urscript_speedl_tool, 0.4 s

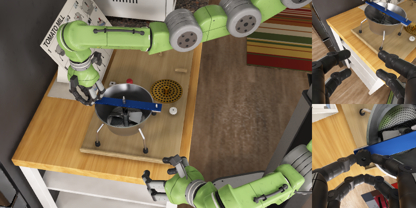R -218 828 736, 0 100 0, 90 0 -44, 20, tips 19 -18 146, 18 18 146, -18 5 141, -18 -5 141. L 12 781 438, -51 58 64, 78 0 62, 44, tips 18 30 146, 18 -30 146, -18 -30 146, -18 30 146. Base. Camera 1003, 0 76 65, 100 0 0

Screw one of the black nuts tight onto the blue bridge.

speedl(in_tool([0.014, -0.031, 0.000, 0.02, 0.01, 2.12]), a=5) # right
rq_move(245) # right
set_thumb([0.000, 0.000, 0.000]) # right
set_index([0.000, 0.000, 0.000]) # right
set_middle([0.000, 0.000, 0.000]) # right
set_ring([0.000, 0.000, 0.000]) # right
speedl(in_tool([0.000, 0.000, 0.000, 0.00, 0.00, 0.00]), a=5) # left
rq_move(165) # left
set_thumb([0.000, 0.000, 0.000]) # left
set_index([0.000, 0.000, 0.000]) # left
set_middle([0.000, 0.000, 0.000]) # left
set_ring([0.000, 0.000, 0.000]) # left
set_base([0.000, 0.000, 0.000])
